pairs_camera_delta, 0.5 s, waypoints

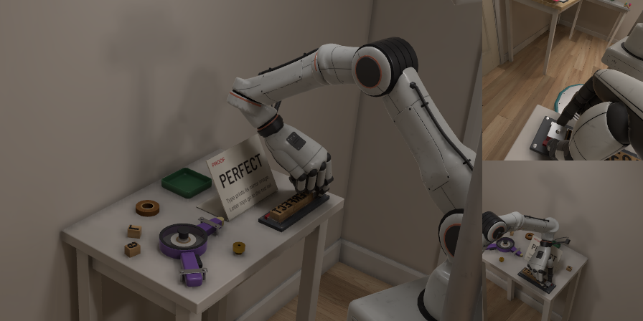R 173 67 1968, 15 72 68, 80 32 -51, 13, tips 22 42 177, 22 89 178, 10 64 89, -14 61 79, -31 59 72. Camera 993, 6 -89 -46

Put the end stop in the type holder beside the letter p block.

position x=-1 y=-17 z=-11 rotation rx=+0.3 ry=-1.6 rz=-1.1 grip=+17 thumb thumb_x=-1 thumb_y=-13 thumb_z=+0 index index_x=+0 index_y=+14 index_z=+0 middle middle_x=-1 middle_y=-1 middle_z=+7 ring ring_x=+0 ring_y=-4 ring_z=+7 little little_x=+0 little_y=-2 little_z=+6
